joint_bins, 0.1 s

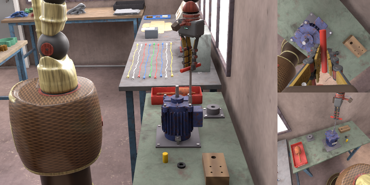R joints 22 10 23 89 0 58 -53, 560 -208 351, 0 0 -100, 51 -86 -1, 13. Torso joints 258. Base. Camera 153 -1464 796, 14 91 -39, 98 -18 -5

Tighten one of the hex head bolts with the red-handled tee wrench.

128 129 128 127 127 129 87 0 128 128 128 128
